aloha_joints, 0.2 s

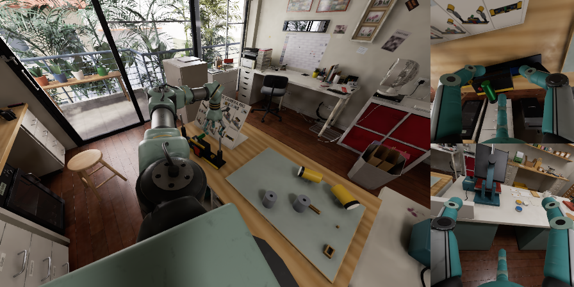R joints 138 53 105 124 47 130 58, 272 -543 280, 95 10 -29, 2 -97 -25, 142, tips 0 -82 147, 71 41 147, -71 41 147. L joints 79 89 -88 71 -120 98 -100, 322 710 168, -2 5 -100, 61 -79 -5, 68, tips 0 42 146, 36 -21 147, -36 -21 146. Torso joints 484. Base. Head 66 41. Camera 57 78 668, 30 69 -66, 92 -40 0
[1.385, 1.560, -1.537, 1.239, -2.103, 1.717, -1.750, 0.48, 0.000, 0.042, 0.146, 0.036, -0.021, 0.147, -0.036, -0.021, 0.146, 2.403, 0.920, 1.830, 2.162, 0.821, 2.262, 1.016, 1.00, 0.000, -0.082, 0.147, 0.071, 0.041, 0.147, -0.071, 0.041, 0.147, 0.484, 0.000, 0.000, 0.000, 1.158, 0.720]

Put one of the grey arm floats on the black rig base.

[1.371, 1.431, -1.502, 1.147, -2.051, 1.699, -1.504, 0.48, 0.000, 0.042, 0.147, 0.036, -0.022, 0.147, -0.037, -0.021, 0.146, 2.407, 0.922, 1.826, 2.161, 0.817, 2.263, 1.014, 1.00, 0.000, -0.082, 0.147, 0.071, 0.041, 0.147, -0.071, 0.041, 0.147, 0.484, 0.000, 0.000, 0.000, 1.158, 0.720]
